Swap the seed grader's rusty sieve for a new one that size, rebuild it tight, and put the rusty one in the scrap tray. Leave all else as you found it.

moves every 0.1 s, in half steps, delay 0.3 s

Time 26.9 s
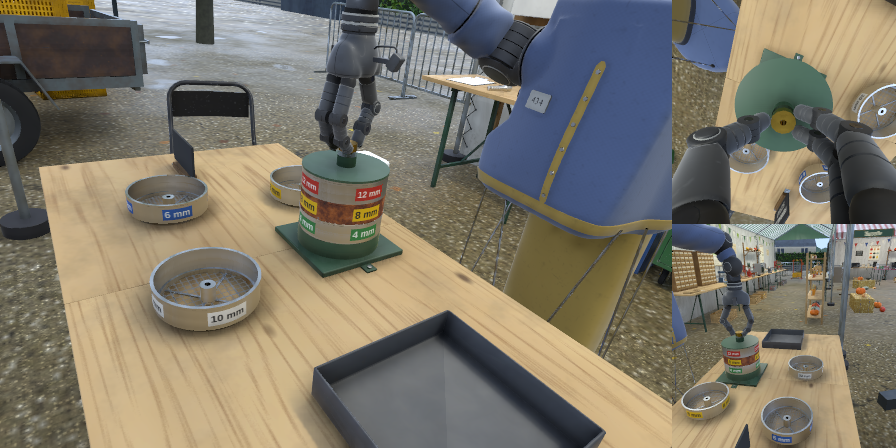C528 R509557442500600500438500422029t500470676i515522678m485522678e495454548

R504498498500426500500t500521493i500486494m500485494e507488497
R504496498500408500500t500529488i500478491m500478491
R504496498498402501500i500479491
R502496499498404501500t500528488i500478491m500478491e510484502
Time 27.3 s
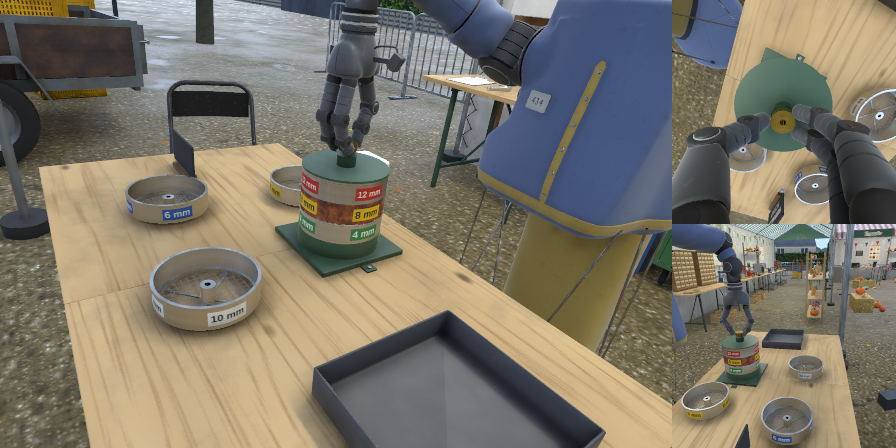C528 R509557441500600500447500415026t500471676i515520678m485520678e495454548

R502496499498402501500
R502496499498404501500e511482500
R502496499500402500500t500527488
R502496499500402500500
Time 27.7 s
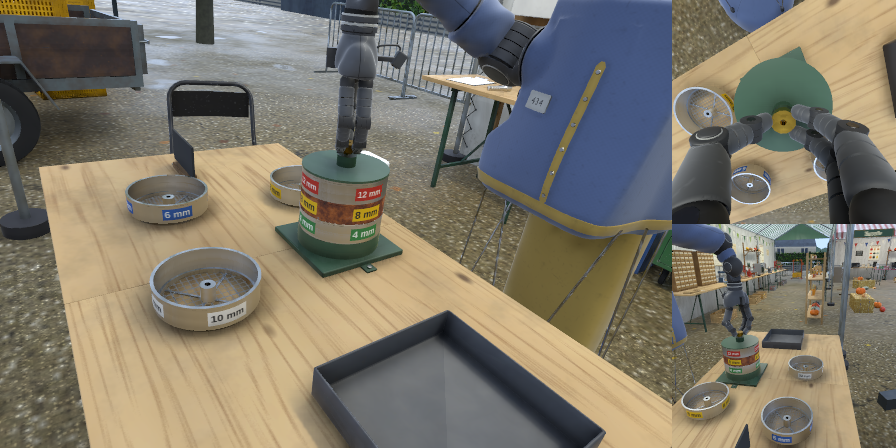C528 R509557441500600500516500401021t500474676i515518677m485518677e498450548

R502496499498402501500e512484502
R502496499498402501500
R502496499498404501500e513482499
R502496499498404501500
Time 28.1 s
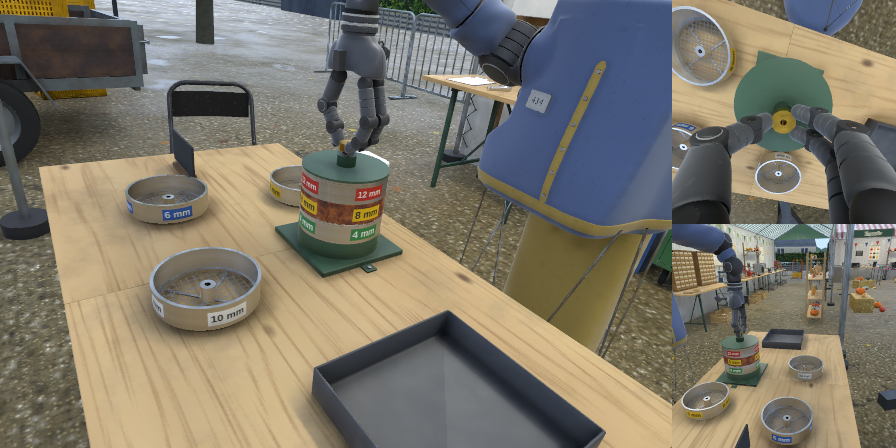C528 R509557441500600500578500437021t500474676i515518677m485518677e500446547

R502496499498404501500e514480498
R501496497498404501500
R501496497498402501500e516480497
R501496497498402501500
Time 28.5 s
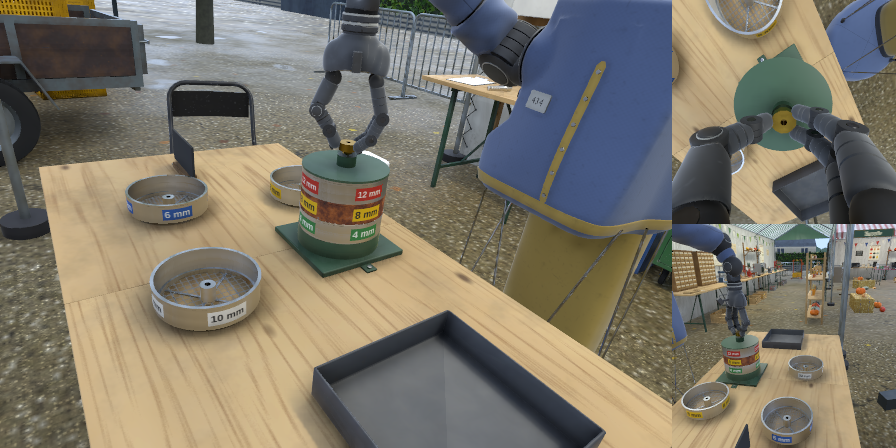C528 R510557442500600500599500514021t500475675i515519677m485518677e504440547

R501496497498402501500
R501496497498404501500e516480497
R501496497498404501500
R501496497498404501500e518478497
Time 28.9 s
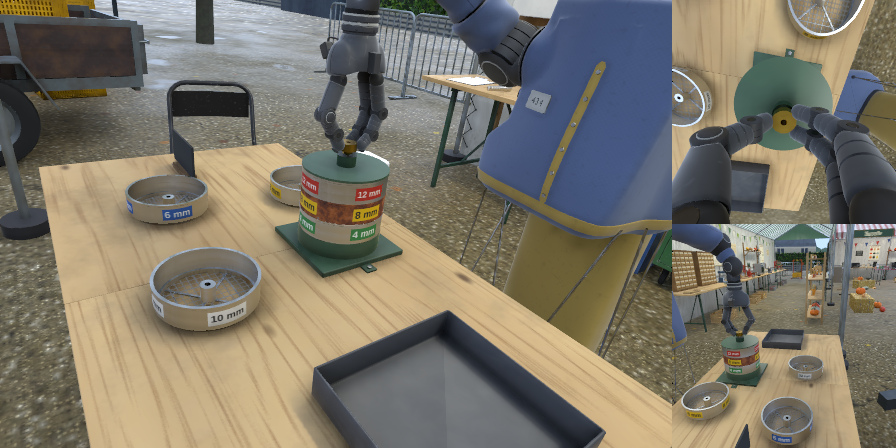C528 R510557442500600500570500571021t500475675i515519677m485518677e507437547

R501496497498404501500
R501496497498404501500
R501496497497404499500e518480497
R501496497497402499500
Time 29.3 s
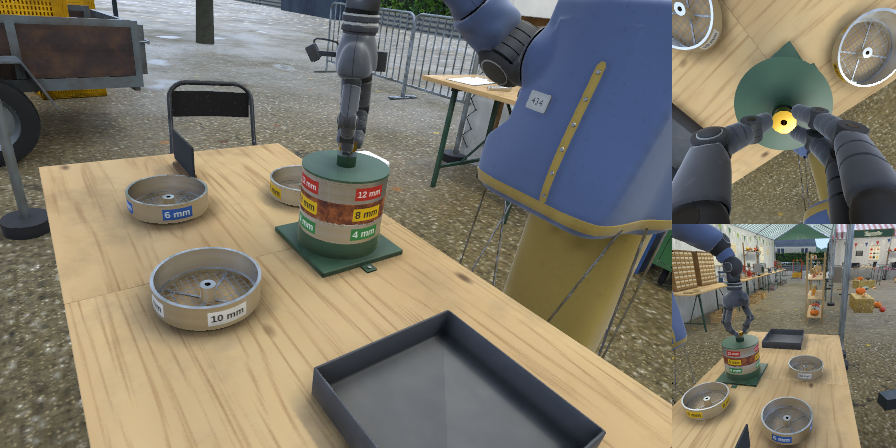C528 R510557442500600500505500600021t500475675i515519677m485519677e511432545

R501496497497402499500
R503496497497404499500e521480493
R503496497498402501500
R503496497498408501500t500516494i500486495m500486495
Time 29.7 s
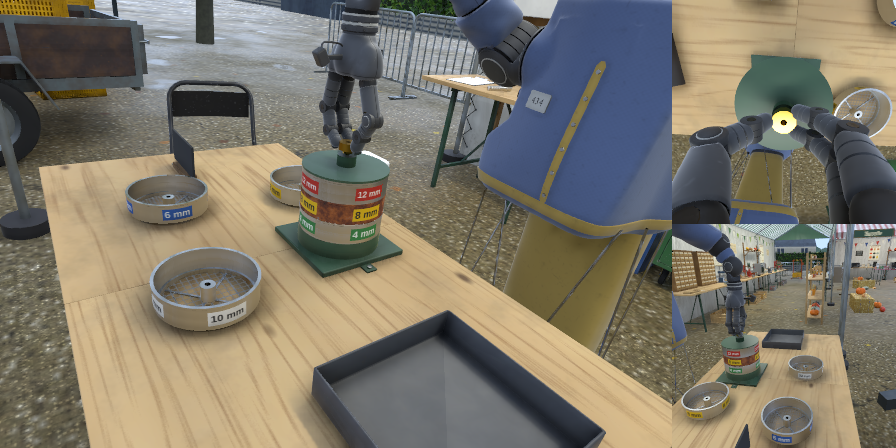C528 R509557442500600501431500572021t500475675i515519677m485518677e517426544

R503496497497428499500t500503499i500497499m500498499
R503496497499450498500t500499500i500501500m500501500
R503496497499474498500t500498500i500503500m500502500
Rt500497500i500503500m500503500
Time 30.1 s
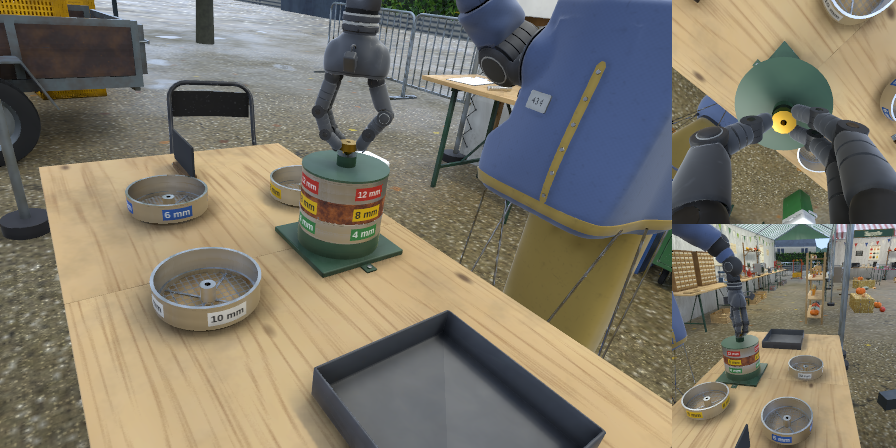C528 R509557442499600501402499518022t500474675i515519677m485519677e521422542

Rt500495500i500508500m500507500
Rt500495500i500508500m500510500
Rt500498500m500508500
R503498501501518502500t500501500i500504500m500504500e497504499
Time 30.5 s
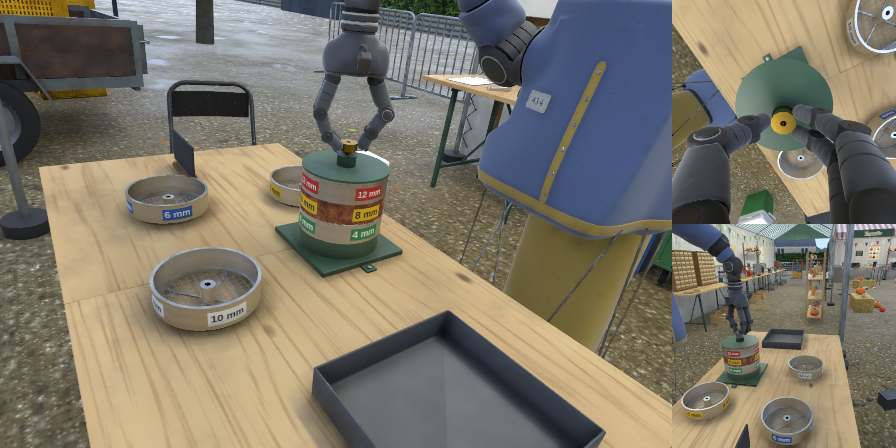C528 R509556441500600500400500494028t500471676i515521678m485522678e522421542

R503498501501558502500
R504498498500588500500e475522508
R502498499502598499500
R502498499502598499500
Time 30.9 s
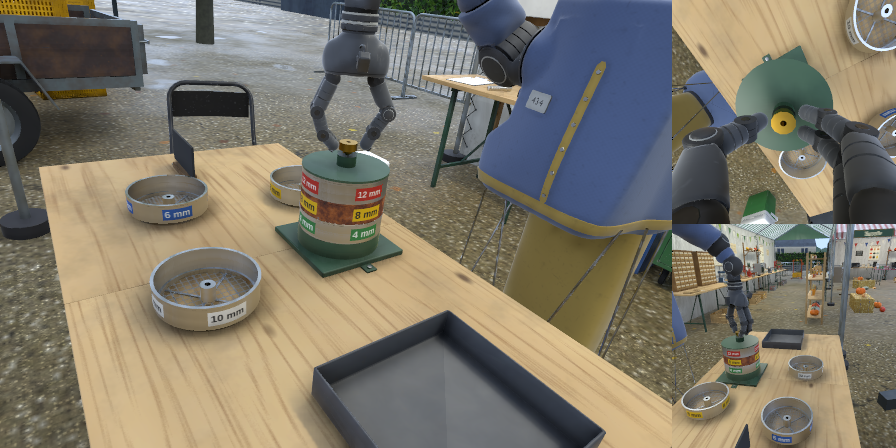C528 R509556441500600500400500500040t500467676i515529678m485530678e522421542

R504498498503596501500e475526507
R504498498501598502500
R504498498501598502500e476524506
R502498499502598499500
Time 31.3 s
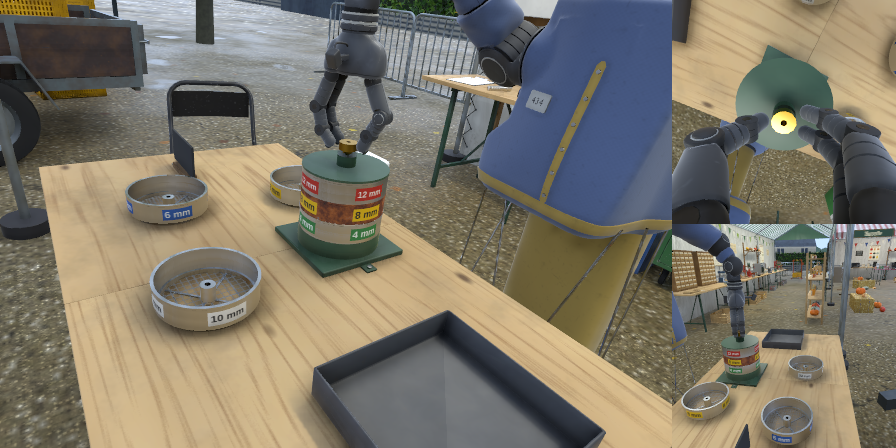C528 R509556442501600500423500564039t500469676i515530678m485531678e517426544

R504498498502598499500
R502498499503598501500e480524504
R502498499503596501500
R504496498503598501500e482524503
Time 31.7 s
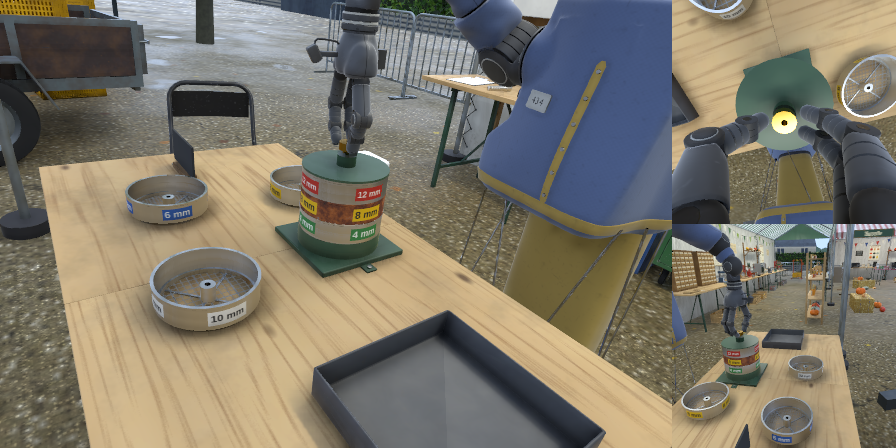C528 R509556441500600500486500599039t500469676i515530678m485531678e512431546

R504498498500598500500
R502500499500598500500e480524504
R502498499502598499500
R504496498503598501500
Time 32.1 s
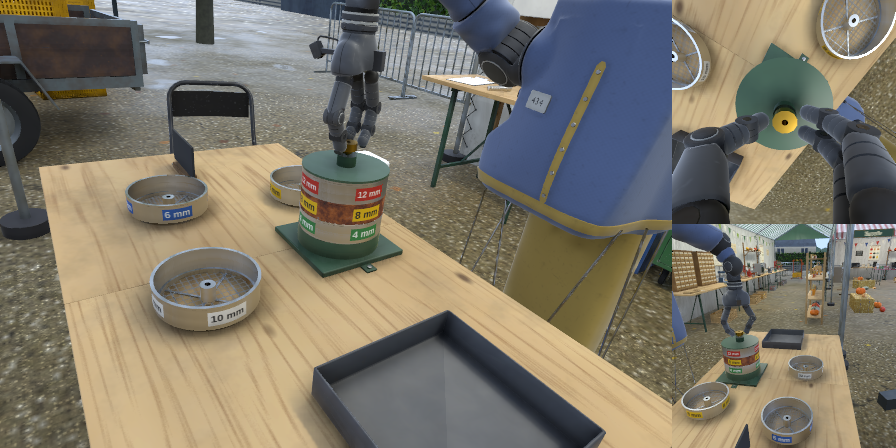C528 R509556441500600500556500583039t500469676i515530678m485531678e508436547

R504498498503598501500e485524500
R502498499502598499500
R504498500502598499500e484522503
R503498501503598501500
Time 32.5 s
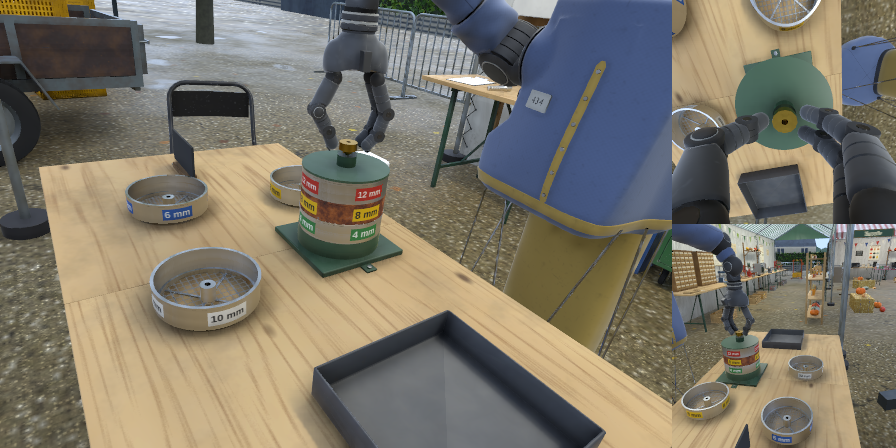C528 R509556441500600500599500514039t500469676i515530678m485531678e503441548

R504498498503598501500e485520500
R502500499502598499500
R502498499500598500500e486522504
R502496499501598502500
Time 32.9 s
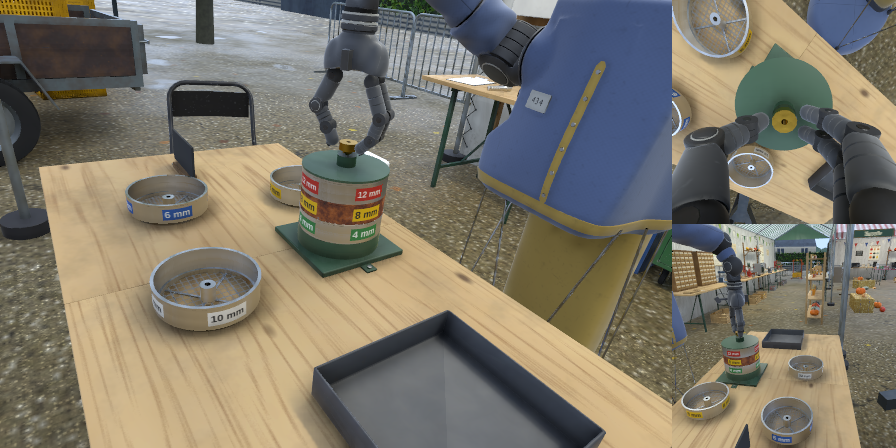C528 R509556441500600500583500444039t500469676i515530678m485531678e500446548

R504496500503598501500t500504500i500496500m500495500
R504498498502596499500e487522499
R504500498502598499500i500496500
R504498498500598500500t500503500i500496500m500495500e489520500
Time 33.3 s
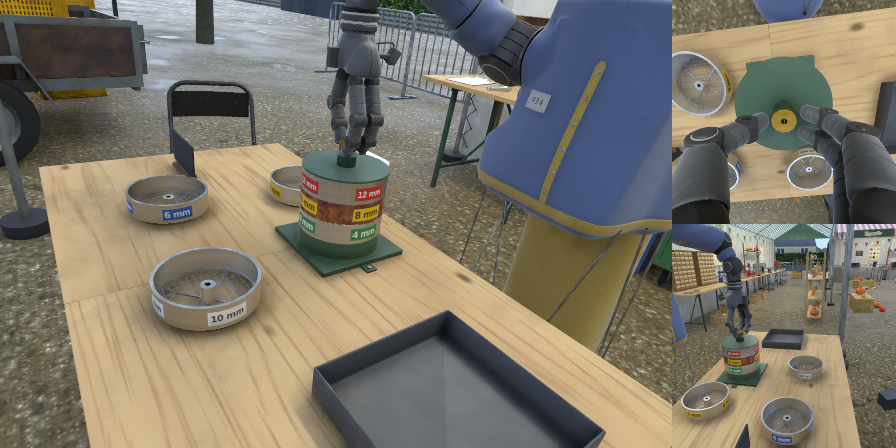C528 R509556442500600500531500405039t500469676i515530678m485531678e498449548

R504498498501592502500t500499500i500496500
R502496499500556500500i500496500m500495500
R504498498500520500500i500496500m500495500
R502498499i500496500m500495500
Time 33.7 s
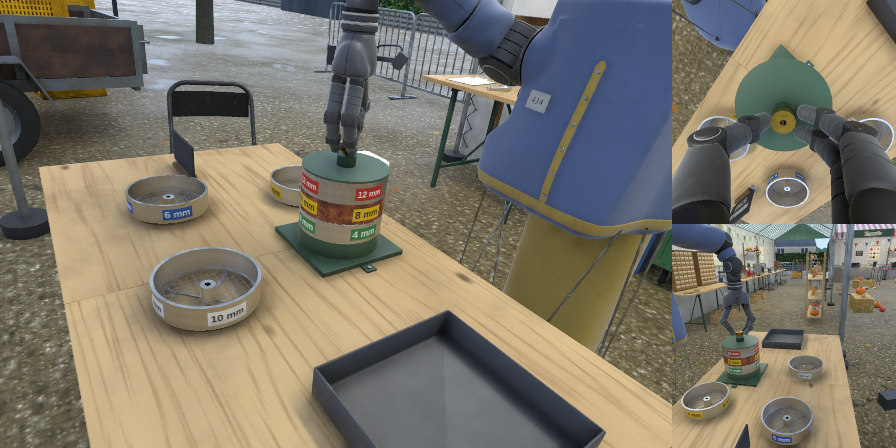C528 R509557441500600500459500409031t500472676i515526678m485525678e496453548

Ri500496500m500499500
R502498499500492500500i500496500m500501500
R504498500500460500500i500496500e504494500
R504498500500424500500t500510497i500494498m500491497
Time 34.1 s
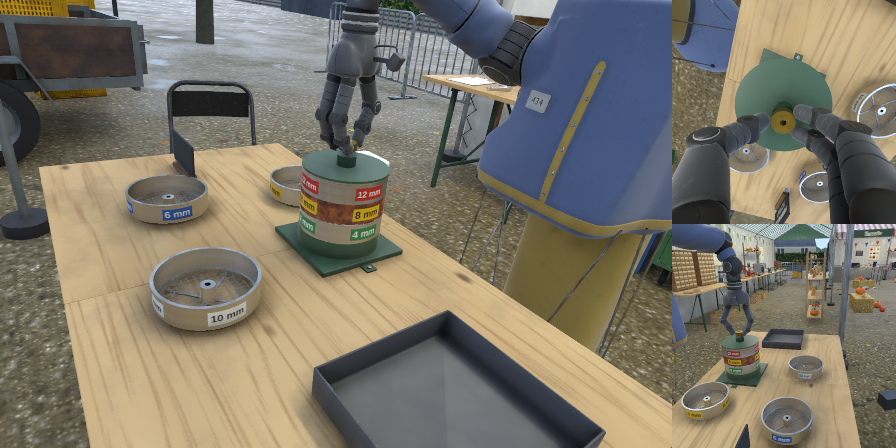C528 R509556441500600500438500422028t500470676i515521678m485520678e495454548

R504496498498406501500t500521493i500485494m500483494e509484500
R502496499498402501500t500528488i500478490m500477490
R503496501500404500500t500527489m500479492e509484500
R502496499500404500500t500527489i500478490m500478491
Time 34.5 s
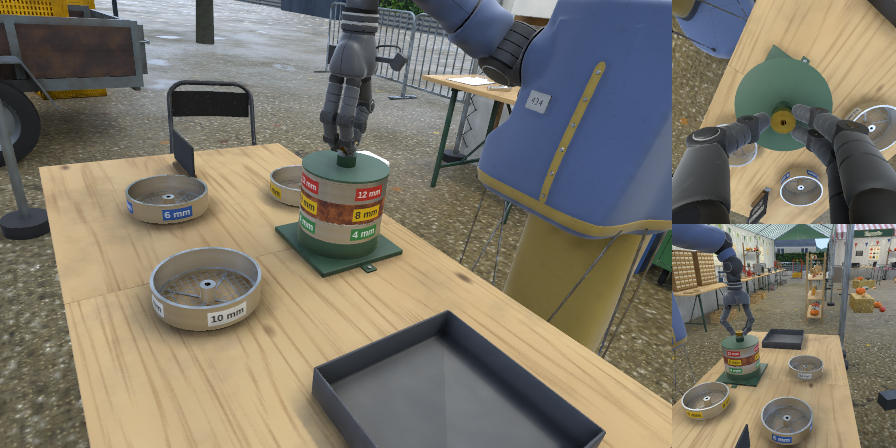C528 R509556441500600500463500407025t500472676i515519678m485520678e496453548

R502496499498402501500e511484500
R502496499498402501500
R502496499500404500500e511484500
R502496499500404500500
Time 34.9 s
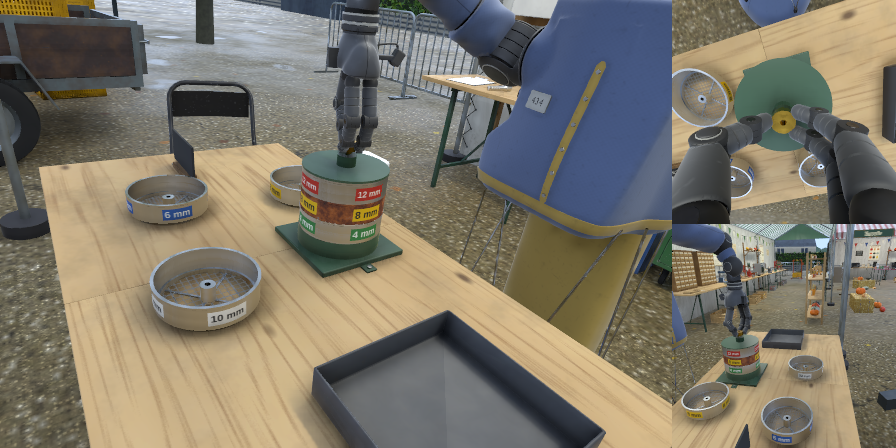C528 R509557441500600500534500406021t500474675i515518678m485518677e498449548

R501496497498402501500e513482499
R499496498498404501500
R501496497498402501500e513480499
R501496497500402500500
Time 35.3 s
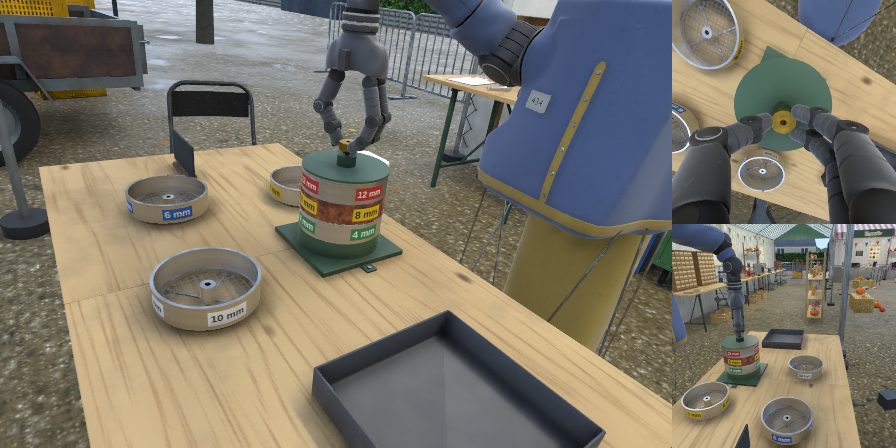C528 R510557442500600500589500454021t500474675i515518678m485518677e501445548

R501496497500404500500e514480498
R501496497498402501500
R501496497498402501500e515480500
R501496497498404501500
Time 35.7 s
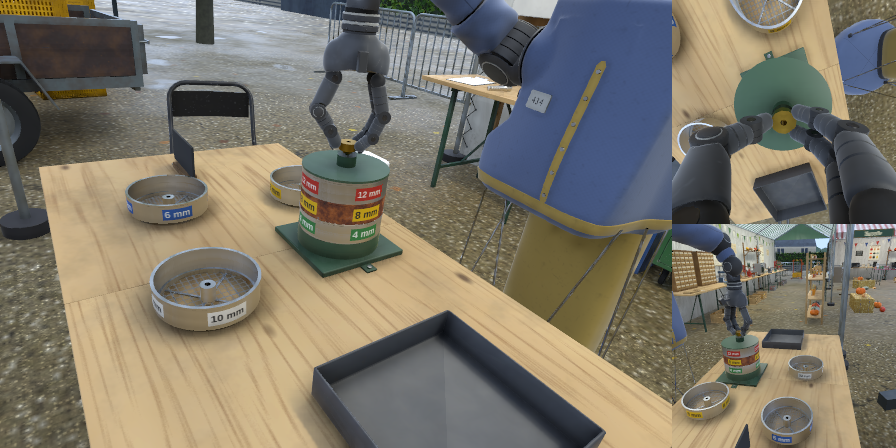C528 R510557442500600500597500525021t500475675i515519678m485518678e504440547

R501496497498404501500e516480497
R501496497497404499500
R501496497497402499500e516480497
R501496497498402501500
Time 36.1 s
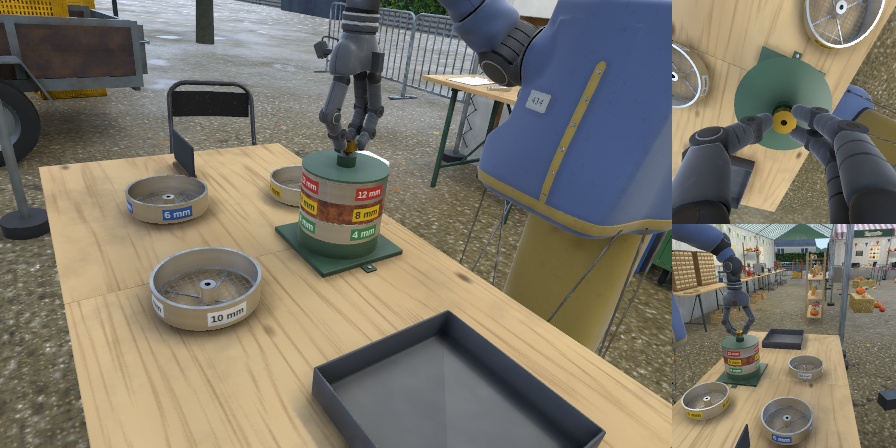C528 R510556442500600500548500588021t500475675i515519678m485518678e509434546

R503496497498402501500
R503496497498402501500e520480496
R501494497497404499500
R503494497497404499500e520478496
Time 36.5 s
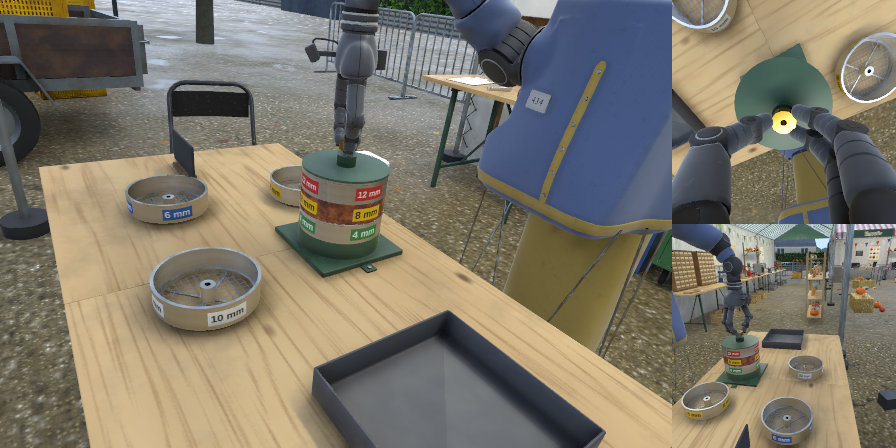C528 R509556442500600501486500599021t500475675i515519677m485518678e512430545

R503494497497404499500
R503494497498402501500
R503492497498412501500e522480495
R503490497497428499500e519482498
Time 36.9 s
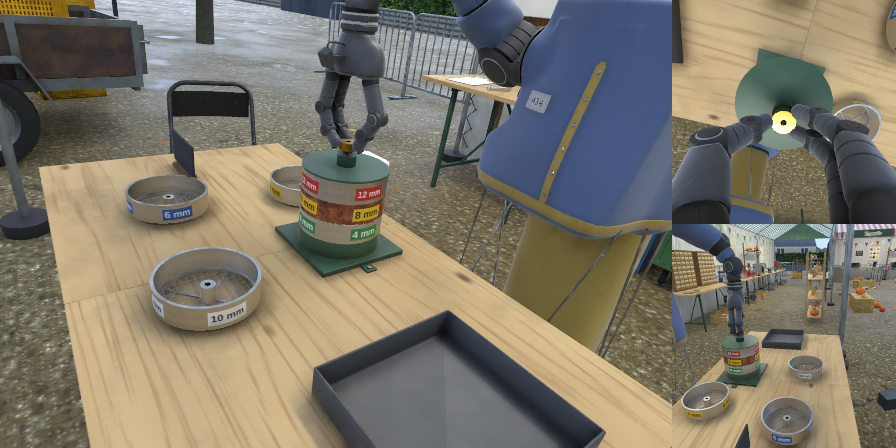C528 R509556442500600501423500564021t500475675i515519677m485518678e517426544

R503488497497452499500
R503486497498478501500
R504486498500494500500
hold
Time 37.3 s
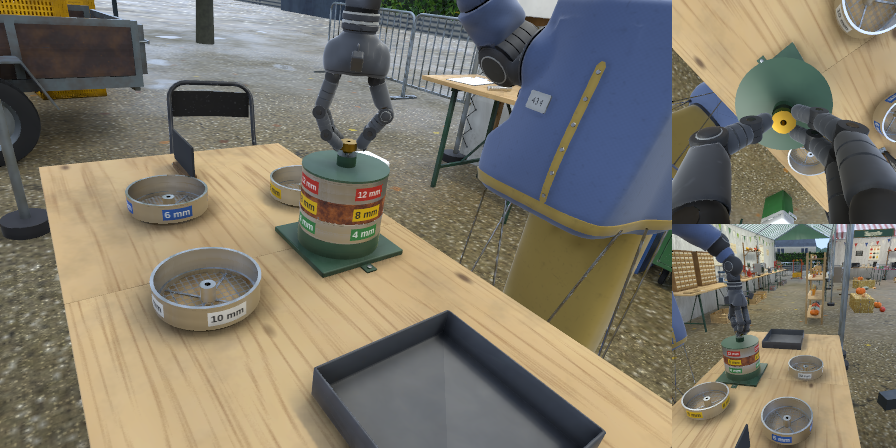C528 R509556442500600500400500505021t500474675i515518677m485518678e522421542

R503486497
hold
hold
R503492497t500515495i500488496m500487495
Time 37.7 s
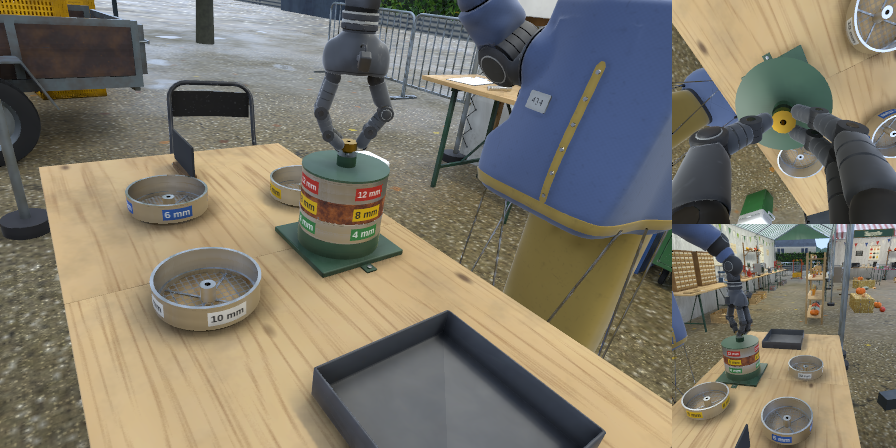C528 R509556442500600500400500494022t500474676i515518677m485518678e523420542

R504498498t500501500i500499500m500499500
Rt500499500i500501500m500501500
Rt500498500i500502500m500502500
Rt500497499i500503499m500503499
Rt500494500i500509500m500509500
R504498498i500509500m500511500
R504498498500526500500t500498501m500508500e468530512
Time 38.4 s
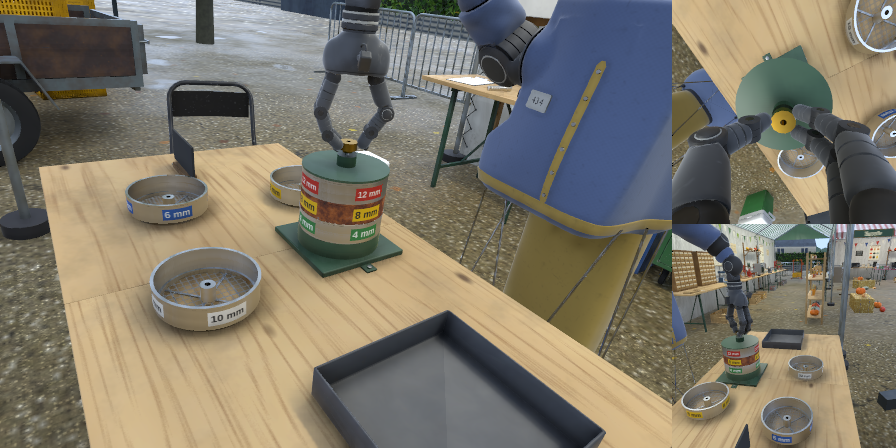C528 R509556442500600500400500495026t500472676i515521678m485520678e522420542

R502498499500564500500t500502501m500503500e451548519
R500500500500590500500t500502500
R502498499503596501500
R504498498503596501500
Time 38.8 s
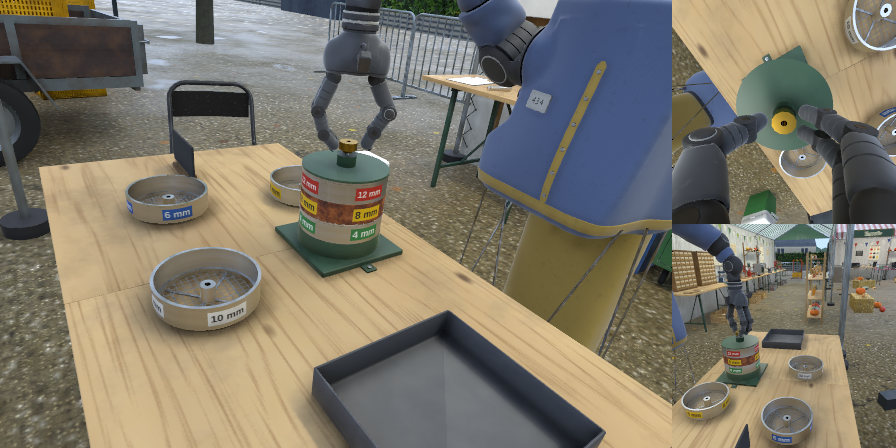C528 R510556441500600500400500502041t500467676i515529678m485530678e520422543

R504498498503596501500e477524503
R502498499502596499500
R502496499500596500500e478524505
R502498499501596502500
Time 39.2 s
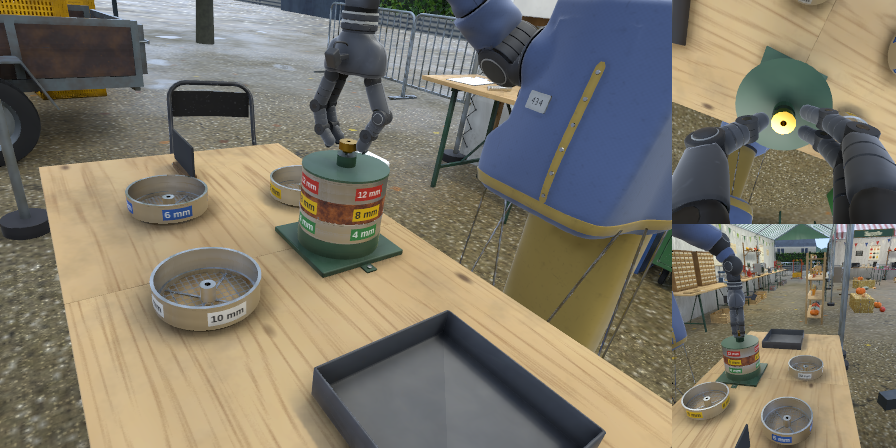C528 R509556441500600500424500565039t500469676i515530678m485530678e513430545

R504498498503596501500t500504500i500495500m500495500
R504498498502596499500e481524502
R504498498502594499500t500504500m500495500
R504496500503596501500t500504500i500495500m500495500
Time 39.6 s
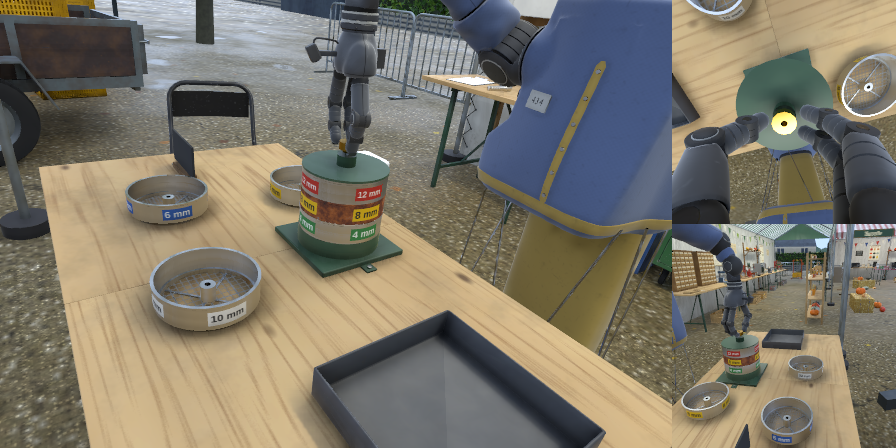C528 R509556442500600500487500599039t500469676i515530678m485530678e509434547

R503498501503592501500t500504500i500495500m500495500e486522502
R502498499500564500500t500501500m500495500
Rt500499500i500501500m500499500
R504498498501504502500t500509497i500494498m500494498
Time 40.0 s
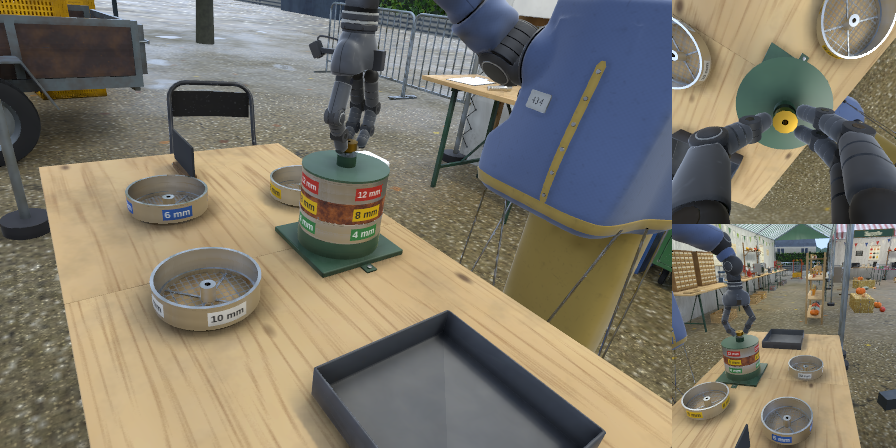C528 R509556442500600500556500583029t500473676i515525678m485525678e505439547

Rt500520493i500486495m500486495
Rt500521492i500484495m500484494
R504496498500496500500t500522491i500483494m500483494
R504496498499466498500t500524489i500481492m500481492
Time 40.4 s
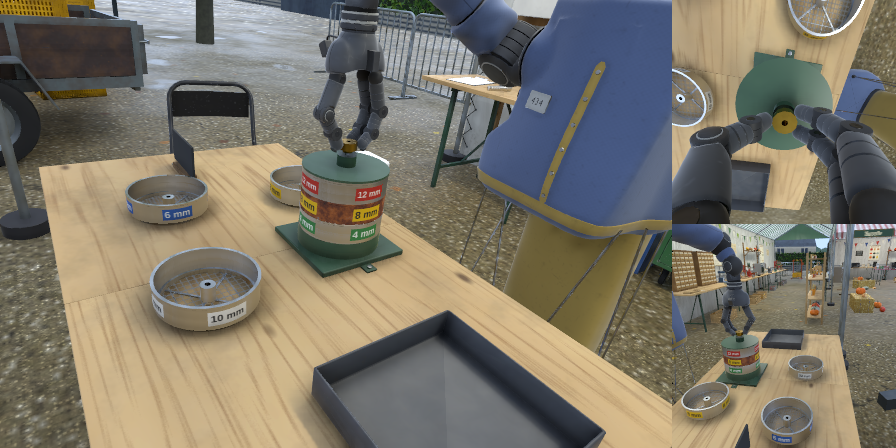C528 R509556442500600500577500564026t500474676i515522678m485522678e504441548

R504496498499428498500t500525489m500480492e509488500
R504496500498408501500t500527488i500479492m500479491
R504496500498404501500
R504496500498404501500i500480492e514480498
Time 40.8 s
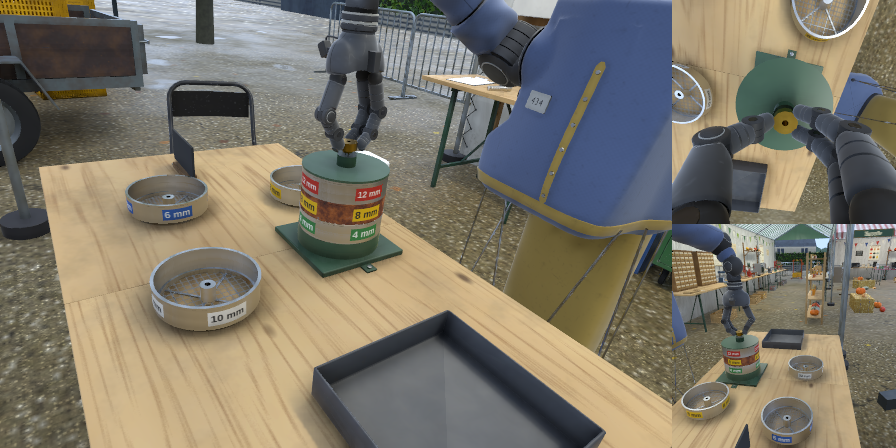C528 R509556441500600500570500571022t500476676i515521677m485521678e504441547

R504496500498402501500
R503496501498404501500e516480497
R503496501499404498500
R502496499499402498500e518480497
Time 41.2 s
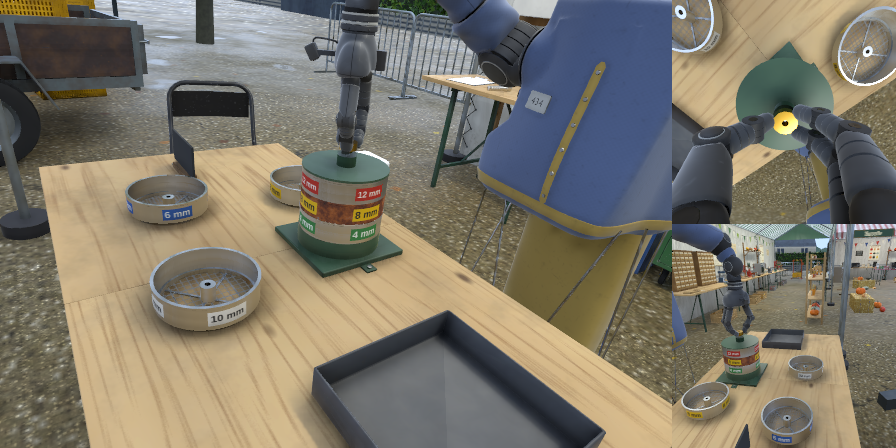C528 R509556441500600500507500600021t500477676i515520677m485521677e508436546

R502496499498404501500
R502494499498404501500
R502494499498404501500e518480497
R502496499497408499500
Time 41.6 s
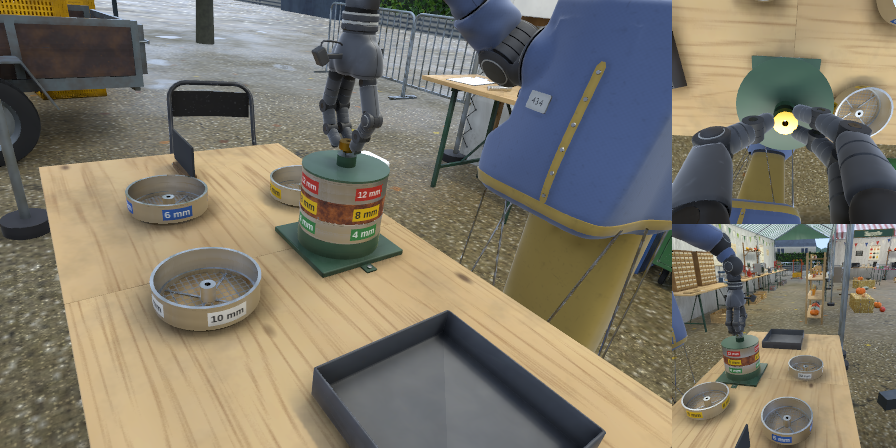C528 R509556441500600500431500573021t500477676i515520677m485521677e513429545

R500494500500424500500
R500492500500448500500
R502492499500474500500
R502492499
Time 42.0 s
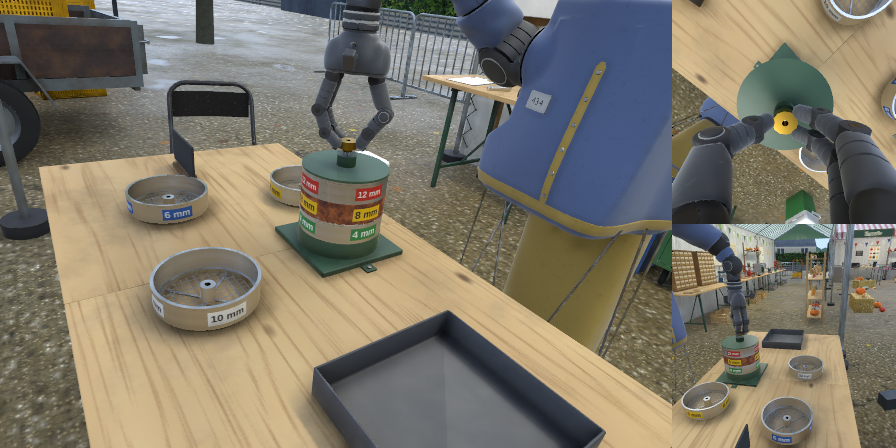C528 R510556441500600500402500519021t500477676i515520677m485521677e516426544

R501492497
hold
R502496499
hold
